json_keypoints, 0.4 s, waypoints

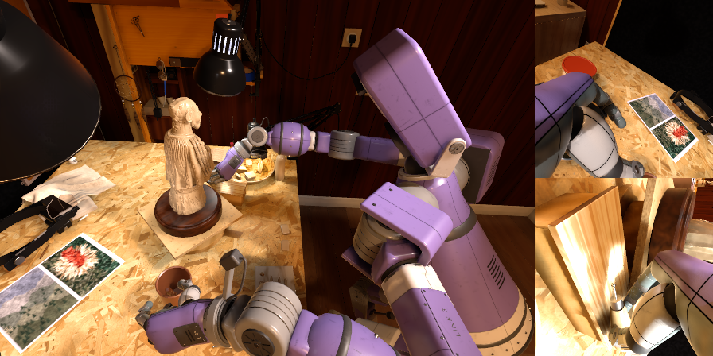R 673 217 895, 71 37 -60, -55 82 -15, 10, tips 15 30 124, 15 66 126, 6 44 74, -10 40 66. L 269 571 1079, 81 -17 -56, -12 -98 12, 29, tips 15 -16 125, 15 -77 126, 6 -43 74, -10 -40 66. Camera -9 615 1550, 54 -54 -65, -68 -73 4
{"right": {"points": [588.3, 173.3, 966.8, 681.6, 204.9, 896.7, 665.1, 229.7, 892.3], "thumb": [15.0, 29.7, 124.3], "index": [15.1, 66.1, 125.7], "middle": [6.4, 43.5, 74.4], "ring": [-10.1, 40.5, 66.4]}, "left": {"points": [172.6, 591.4, 1146.4, 266.4, 546.8, 1081.5, 272.5, 594.9, 1075.6], "thumb": [15.0, -16.3, 124.6], "index": [15.2, -77.3, 125.5], "middle": [5.7, -43.3, 73.9], "ring": [-10.0, -40.3, 65.7]}}

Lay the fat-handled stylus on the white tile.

{"right": {"points": [587.9, 173.1, 969.2, 678.5, 208.8, 898.3, 667.5, 225.3, 895.4], "thumb": [16.1, 46.2, 119.1], "index": [17.3, 50.3, 120.4], "middle": [6.5, 43.7, 69.3], "ring": [-10.1, 40.5, 61.2]}, "left": {"points": [172.5, 591.5, 1146.2, 266.4, 546.7, 1081.5, 272.5, 595.1, 1075.5], "thumb": [15.2, -16.2, 124.6], "middle": [5.7, -43.2, 74.0], "ring": [-10.0, -40.2, 65.1]}}
